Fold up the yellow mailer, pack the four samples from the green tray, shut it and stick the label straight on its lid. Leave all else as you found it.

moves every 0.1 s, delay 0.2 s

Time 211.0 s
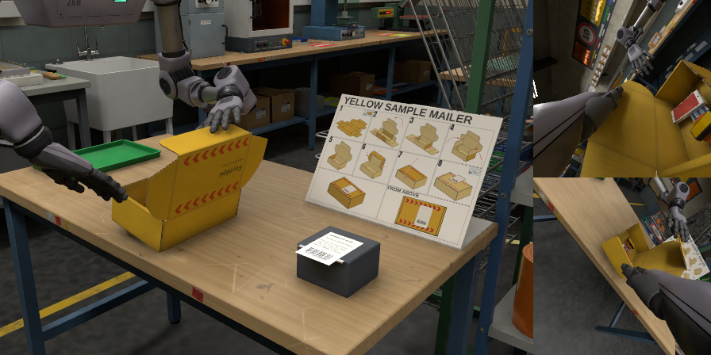C519 R410599482511595471561516578029t556604574i530643597m505653602r480645598l456622585e331558520 L477591562521584450528544586029t555397575i530360601m505346601r480355598l456378585e433570671

R485474492508509492500 L488503509i501495493m500507507
R491477498509511491500 L487503511m500506505
R502479505510512491500 L485504512i501495492m500506505
R513484512510512491500 L486504511i501494491m500504503
R520489517509512491500 L487503511i501493490m500505504
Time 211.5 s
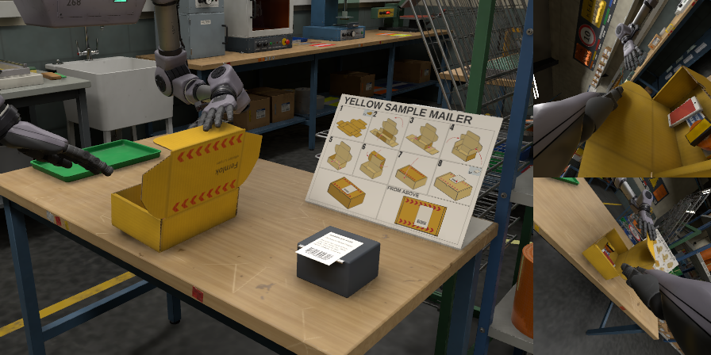C519 R405587479519596481573499568029t556604574i530643597m505653602r480645598l456622585e319549515 L472591566521584450527544585028t555397575i530361602m505345601r480355598l456378585e430569675

R523493520509512491500 L488503509i501493488m500503502
R525493522509512490500 L490503508i501492487
R526494523509512490500 L493503505i501493487m500503502
R526497525509512491500 L495503503i501493487m500505504
R526501530510512491500 Li501495492m500507507
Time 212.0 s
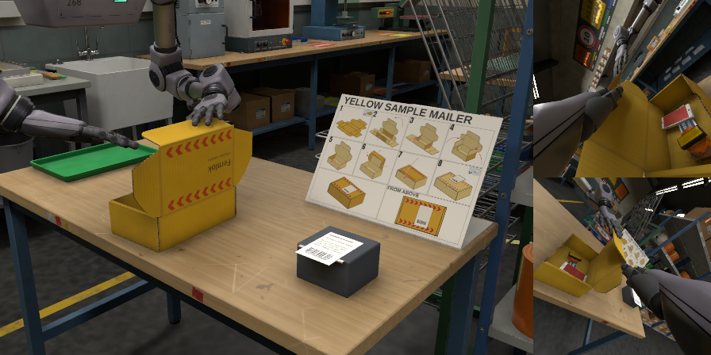C519 R419581491534594492585473546029t556604574i530643597m505653602r480645598l456622585e319554522 L466591571521584450527544585033t555397575i530356594m505340593r480355597l456378585e424566681

R525505534509511490500 L498502501i501495494m500509510
R525508538509511490500 L498501500m500509512
R524510539509511490500 Li500496497m500510513r500501501
R524510540509511491500 Li500497497m500511514
R526509540508510493500 Li500498498m500511514
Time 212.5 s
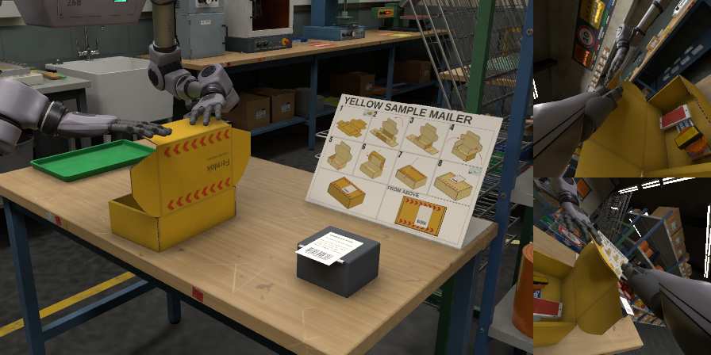C519 R434584509549587499586452520029t556604574i530643597m505653602r480645598l456622585e324566543 L466591571521584450527544586034t555397575i531354592m505341592r480355597l456378585e423565682

R523507533506507494500 Li500501500m500512515
R513504518 Li500500501m500512515
Rt499500500 Li500500501m500513515
R499500499500500500500 Li500497497m500513515
Lm500513515
